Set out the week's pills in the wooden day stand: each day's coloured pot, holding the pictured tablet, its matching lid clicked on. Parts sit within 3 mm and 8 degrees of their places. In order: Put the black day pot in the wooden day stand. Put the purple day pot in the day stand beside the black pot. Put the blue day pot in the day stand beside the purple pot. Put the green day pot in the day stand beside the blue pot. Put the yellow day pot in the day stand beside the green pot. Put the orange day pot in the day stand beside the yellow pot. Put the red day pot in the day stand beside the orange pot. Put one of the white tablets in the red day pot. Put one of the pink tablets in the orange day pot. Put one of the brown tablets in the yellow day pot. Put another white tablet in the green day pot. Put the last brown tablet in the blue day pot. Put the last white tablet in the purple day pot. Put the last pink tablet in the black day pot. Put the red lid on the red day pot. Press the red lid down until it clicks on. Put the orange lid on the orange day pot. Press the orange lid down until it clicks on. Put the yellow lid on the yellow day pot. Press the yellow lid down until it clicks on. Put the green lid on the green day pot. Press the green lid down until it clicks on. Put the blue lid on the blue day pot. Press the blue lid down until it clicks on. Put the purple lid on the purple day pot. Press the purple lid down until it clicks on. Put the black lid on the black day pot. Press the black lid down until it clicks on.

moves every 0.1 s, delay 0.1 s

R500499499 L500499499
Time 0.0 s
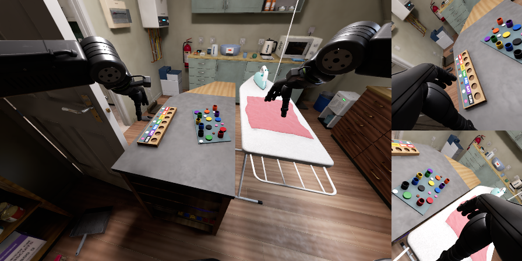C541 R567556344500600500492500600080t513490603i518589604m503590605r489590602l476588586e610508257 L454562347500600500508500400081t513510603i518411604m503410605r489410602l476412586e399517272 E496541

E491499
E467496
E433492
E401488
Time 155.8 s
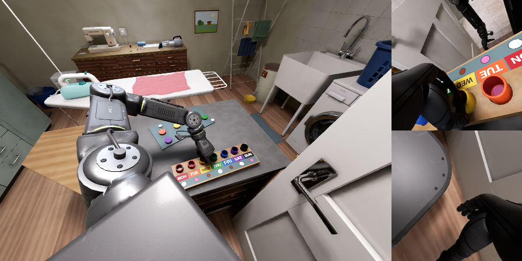C547 R543752178469587461567549557080t513490603i518589604m503590605r489590602l476588586e546629182 L509634327500600500438500578009t515477590i515447591m505463556r492466550l482466545e431560336 E548547

Lt500501500i500497500
Lt500499500i499498500
hold
hold
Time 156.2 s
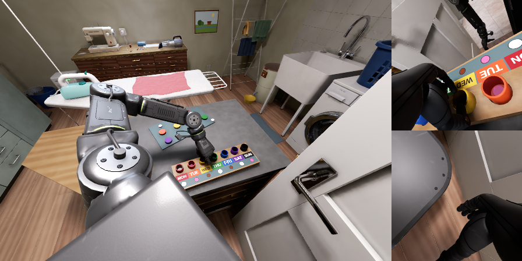C547 R543752178469587461567549557080t513490603i518589604m503590605r489590602l476588586e546629182 L509634327500600500438500578012t515478590i515444591m505463556r492466550l482466545e431560336 E548547

hold
L500495499t500503500i499495500m500500501r500500501l500500501
L502491499t499509501i498488500m500500504r500500502l500501502
L508485497t497510501i498488500m500500505l500501503
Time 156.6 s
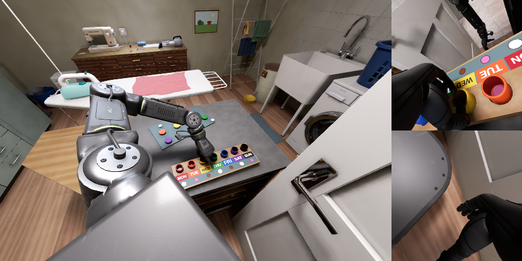C547 R543752178469587461567549557080t513490603i518589604m503590605r489590602l476588586e546629182 L509633327500600500438500578014t515479590i514441591m505463556r492466550l482466546e430560336 E548547

L517482494t497509500m500500504r500500502l501501503
L530484490i500498500m500500503r500500502
L539488488t500502500
L541493487t501501500r500500502l500500501
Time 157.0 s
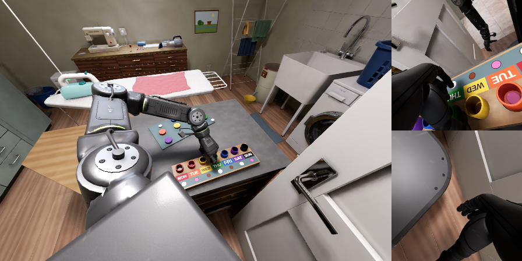C547 R543752178469587461567549557080t513490603i518589604m503590605r489590602l476588586e547629182 L517628325500600500438500578029t512489591i513432591m505463562r492466553l482467549e436561339 E548547

L537497489500500500500t501500500
L527499491
L517499493r500500501e518501506
L509499496
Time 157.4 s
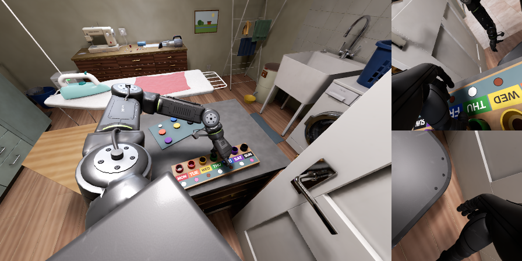C547 R543752178469587461566549557080t513490603i518589604m503590605r489590602l476588586e546629182 L528627322500600500438500578029t513490591i513432591m505463562r492466555l482467550e445563343 E548547

hold
hold
hold
hold
L496499502t501494500i500505500
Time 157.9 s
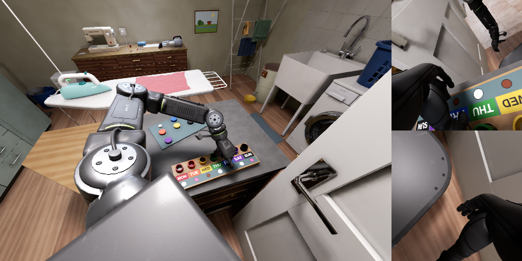C547 R543752178469587461566549557080t513490603i518589604m503590605r489590602l476588586e547629182 L530627321500600500438500578029t513489591i513432591m505463562r492466555l482467550e447563343 E548547

L491499506500498500500
L482499513500496500500i501505500
L474500520500494500500i500503500
L464500529500490500500t500499500i500502500
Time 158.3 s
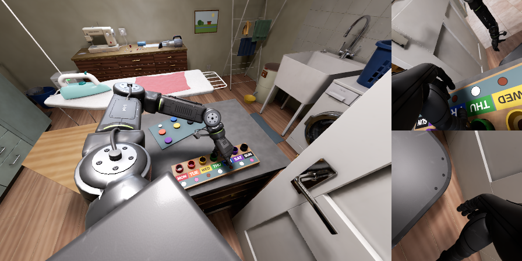C547 R543752178469587461566549557080t513490603i518589604m503590605r489590602l476588586e546629182 L526627325500600500436500577021t513484591i514437591m505463562r492466555l482467550e441562341 E548547

L457500536500487500500i500501500
L452499540500485500500t500500499i501503499m500500499r500500499
L450499542500483501500t500499500i500501500m500500501r500501500
L449499543501481501500i500499500
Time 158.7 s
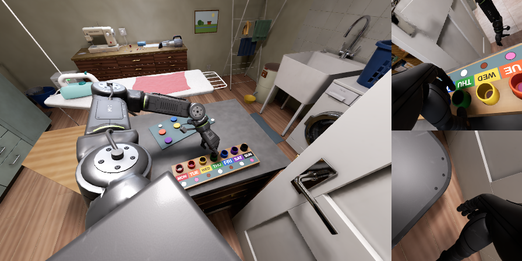C547 R543752178469587461567549557080t513490603i518589604m503590605r489590602l476588586e547629182 L509627339500600500423501563019t513483590i514440591m505463562r492466555l482467550e427557334 E548547

L448499542501480501500m500500501r500500501
L448499542501479500500i500499500
L448499542500479500500
L449500543500479500500
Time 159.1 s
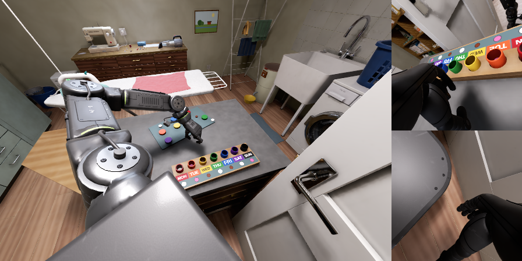C547 R543752178469587461567549557080t513490603i518589604m503590605r489590602l476588586e547629182 L493627352500600500411500545019t513482591i514438591m505463563r492466556l482467550e417553327 E548547

L449500543500479501500e485496485
L449499543501479501500
L449499542501479501500
L449499542501480501500
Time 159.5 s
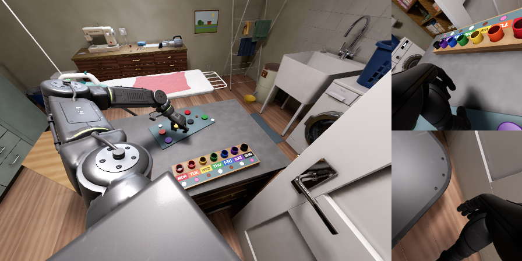C547 R543752178469587461567549557080t513490603i518589604m503590605r489590602l476588586e548629182 L475626368500600500402501521019t513482591i514438591m505463563r492466556l482467550e413551322 E548547

L449500542500481501500
L450503542500482500500
L453508540501484501500
L460514534501487501500
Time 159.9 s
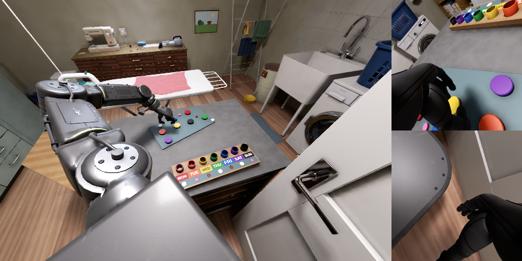C547 R543752178469587461567549557080t513490603i518589604m503590605r489590602l476588586e548629182 L457627383501600499400501498019t513482591i514438591m505464563r492466556l482467550e414552323 E548547

L469518526501490501500
L481517516501494501500
L490514509501496501500
L496509503
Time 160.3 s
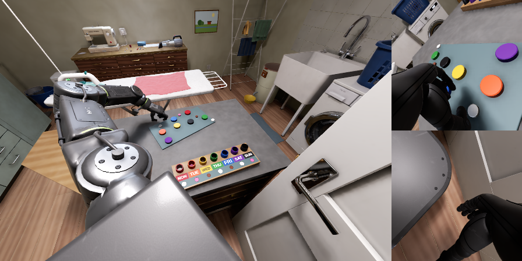C547 R543752178469587461567549557080t513490603i518589604m503590605r489590602l476588586e548629181 L447633392500600500401500487019t513482591i514438591m505463563r492466556l482467550e418555327 E548547

hold
hold
L501499499
hold
hold
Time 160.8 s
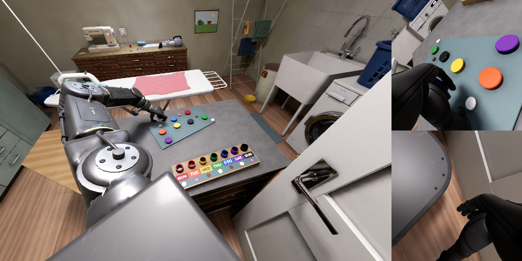C547 R543752178469587461567549557080t513490603i518589604m503590605r489590602l476588586e548629182 L447635392500600500401500485019t513482591i514438591m505464563r492466556l482467550e418555328 E548547

hold
hold
hold
L501499499
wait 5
L499505497
L499512496
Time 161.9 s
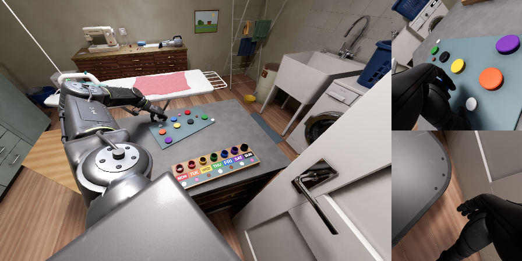C547 R543752178469587461567549557080t513490603i518589604m503590605r489590602l476588586e548629182 L447636392500600500401500486019t513482591i514438591m505463563r492466556l482467550e418555328 E548547

L499517496
L500519497
L500516498
L500512498
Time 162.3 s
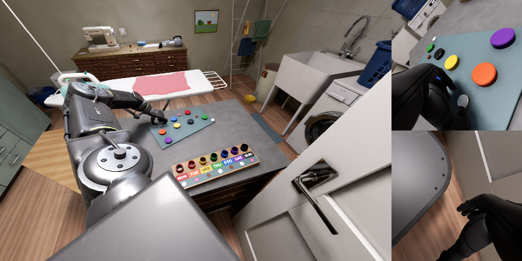C547 R543752178469587461567549557080t513490603i518589604m503590605r489590602l476588586e548629181 L446642391500600500401500485019t513482591i514438591m505463563r492466556l482467550e421557329 E548547

L501506498
L500503498t501498500i500502500
L500501498t501495500i500505501
hold
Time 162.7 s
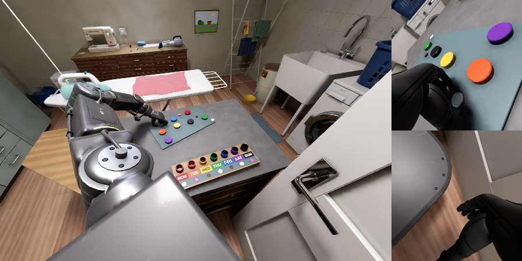C547 R543752178469587461567549557080t513490603i518589604m503590605r489590602l476588586e548629182 L446644391500600500401500485016t514480591i514440592m505463563r492466556l482467550e421558330 E548547

Li501505500
Li501506500
Lt500499500i501506500
Lt500502499i500501499
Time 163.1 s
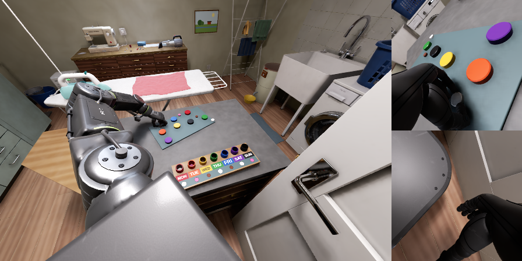C547 R543752178469587461567549557080t513490603i518589604m503590605r489590602l476588586e548629182 L446644391500600500401500485010t514478591i515446593m505464563r492466556l482467550e421558330 E548547

Lt500498499i500502498m500500498r500500498l500500499
Lt500498498m500500497l501500498
Lt500496499i500503499r500500497
Lm500500497l501500498
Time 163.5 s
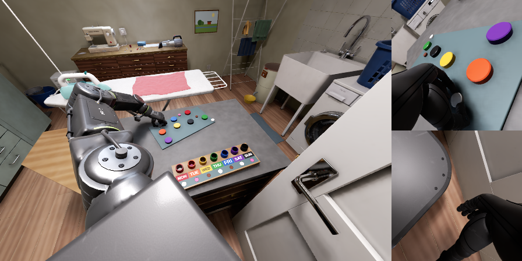C547 R543752178469587461567549557080t513490603i518589604m503590605r489590602l476588586e548629181 L446644391500600500401500485010t514477590i515446591m505463560r492466554l483467548e421558330 E548547

L501496499m500500497r500500498l500500498
L501491500500501500500i501504499r500500498
L505480496500503500500m500500498r500500498l500499499e491495493
Re500500500 L511470491500505500500e482498484
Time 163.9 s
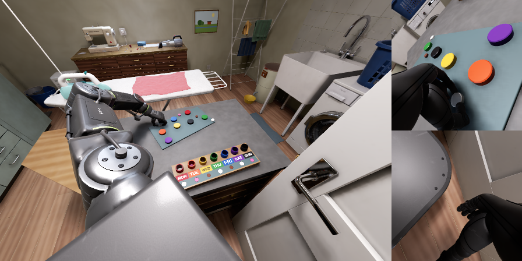C547 R543752178469587461567549557080t513490603i518589604m503590605r489590602l476588586e548629181 L447641391500600500401500487009t514477590i515446592m505463557r492466551l482467546e420557329 E548547

L524465482500508499500e476499478
L536465472500511499500
L546473464500514500500m500500499r500499499l500499499
L551482460500515500500
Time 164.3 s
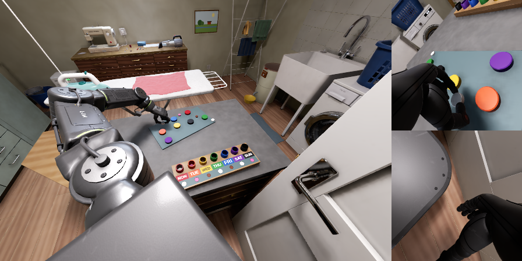C547 R543752178469587461567549557080t513490603i518589604m503590605r489590602l476588586e548629181 L457630383500600500400500498009t514477591i515446592m505463556r492466551l482466546e413556322 E548547

L555491457499516500500
L556496456499517499500
L556499455499518499500
L556500455499518499500
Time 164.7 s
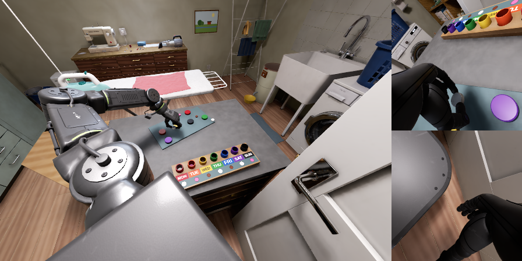C547 R543752178469587461567549557080t513490603i518589604m503590605r489590602l476588586e548629181 L476628369499600500402499518009t514477591i515446592m505463556r492465550l482466545e412555322 E548547

L557499455499518499500
L557500455499518500500
L557499455500518499500
L556500455500517499500
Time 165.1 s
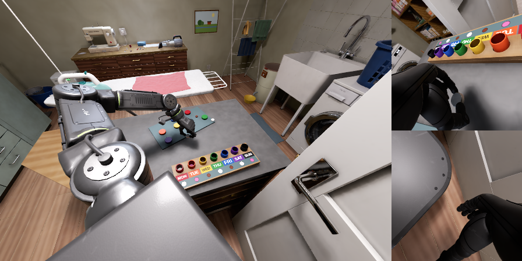C547 R543752178469587461567549557080t513490603i518589604m503590605r489590602l476588586e548629181 L496628354499600501408499539009t514477591i515446592m505463556r492465550l482466545e419555328 E548547

L555499455499516499500
L554499456499514500500
L548499461499512500500e536501523
L541500466500509499500e534500519
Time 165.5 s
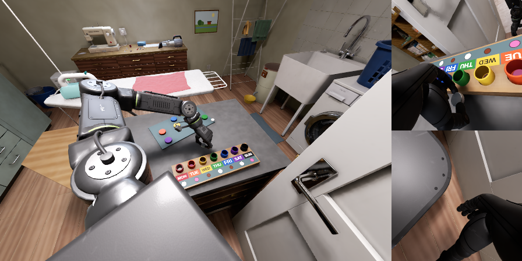C547 R543752178469587461567549557080t513490603i518589604m503590605r489590602l476588586e547629182 L514628339499600500416499555009t514477591i515446592m505463556r492465550l482466545e430557337 E548547

Re500500500 L529499475500506499500
L519499483500504499500
L510499490
hold
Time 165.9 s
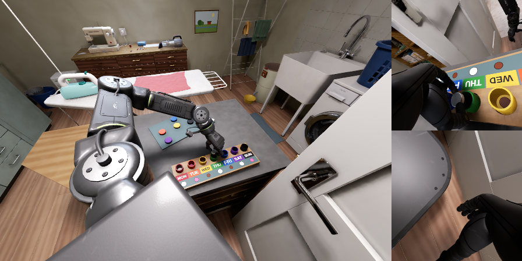C547 R543752178469587461567549557080t513490603i518589604m503590605r489590602l476588586e547629182 L522628332500600500420500560009t514477591i515446592m505463556r492465550l482466545e437557340 E548547

hold
L500499499
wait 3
Lt501497499
L499500499
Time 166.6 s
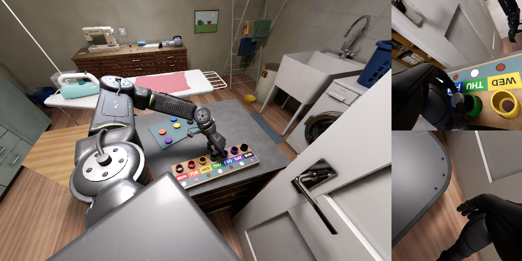C547 R543752178469587461567549557080t513490603i518589604m503590605r489590602l476588586e547629182 L523628332500600500420500560009t515477591i515446592m505463556r492465550l482466545e438557340 E548547

hold
hold
hold
L499505498
L498510497
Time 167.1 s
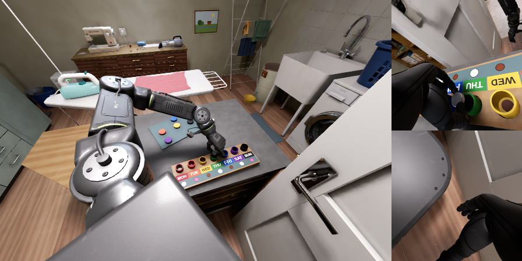C547 R543752178469587461567549557080t513490603i518589604m503590605r489590602l476588586e547629182 L523628332500600500420500560009t515477591i515447592m505463556r492465550l482466545e438557340 E548547

L498512497
L499511498
L500507499
L500505499t500498499i500503499
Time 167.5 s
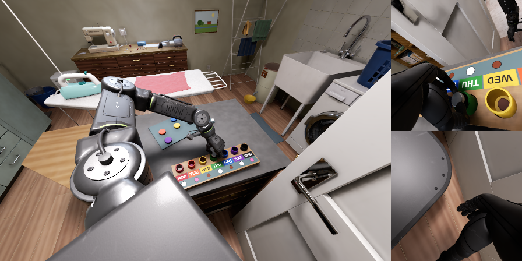C547 R543752178469587461567549557080t513490603i518589604m503590605r489590602l476588586e547629182 L522633332500600500420500560009t515477591i515447592m505463556r492465550l482466545e439558341 E548547

Lt500499500i500501500
Lt500501500i500499500
Lt500502500
Lt500502500i500498500
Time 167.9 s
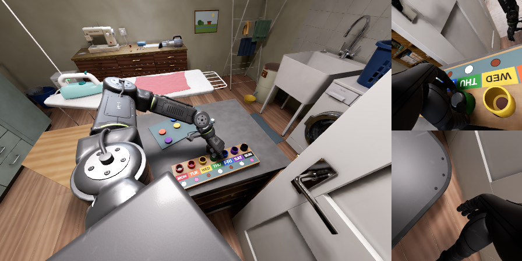C547 R543752178469587461567549557080t513490603i518589604m503590605r489590602l476588586e547629182 L522633332500600500420500560010t515478591i515446592m505463556r492465550l482466545e439558341 E548547

Lt500503500i500497500
Lt499504500i499495500
hold
Lt500501500i500496500
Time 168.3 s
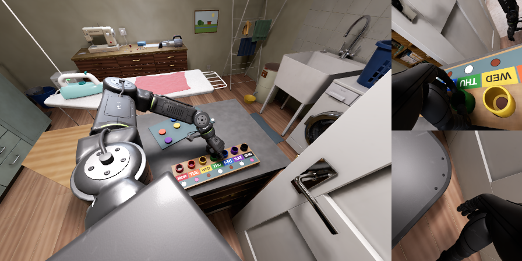C547 R543752178469587461567549557080t513490603i518589604m503590605r489590602l476588586e547629182 L522633332500600500420500560016t515481591i515442592m505463556r492465550l482466545e439558341 E548547

Lt500499500
hold
hold
hold
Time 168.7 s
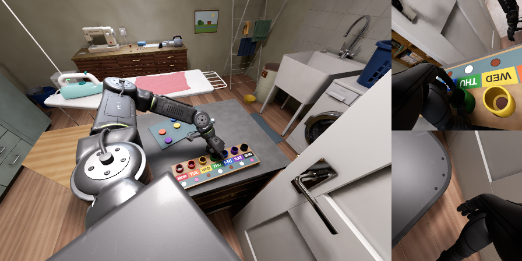C547 R543752178469587461567549557080t513490603i518589604m503590605r489590602l476588586e547629182 L522633332500600500420500560017t514481591i515440592m505463556r492465550l482466545e439558341 E548547

L499499499
L500495499i499501501
L501491499
L509485499i500501500m500500502r500500502l500500501
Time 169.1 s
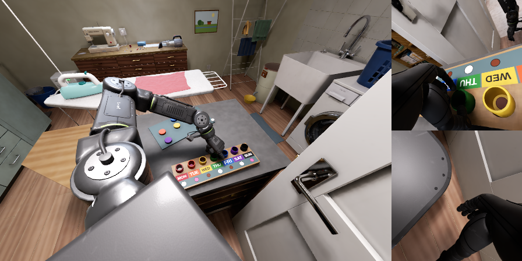C547 R543752178469587461567549557080t513490603i518589604m503590605r489590602l476588586e547629182 L522632332500600500420500560017t515481591i514440592m505463556r492465550l482466545e439558341 E548547

L518482500i500500499m500500504r500501504l500501503
L532484500i500500499m500500505l500501503
L542488501m500500504l500501503e538496513
L543493500m500500503r500500502e541497512
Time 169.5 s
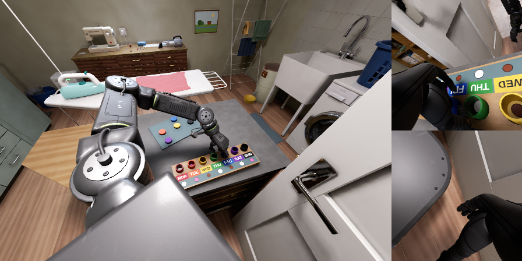C547 R543752178469587461567549557080t513490603i518589604m503590605r489590602l476588586e548629182 L530627332500600500420500560017t515481591i514440591m505464560r492466554l482467548e446557344 E548547

L538497501e537498509
L528499500l500500501
L518499500
L509499499
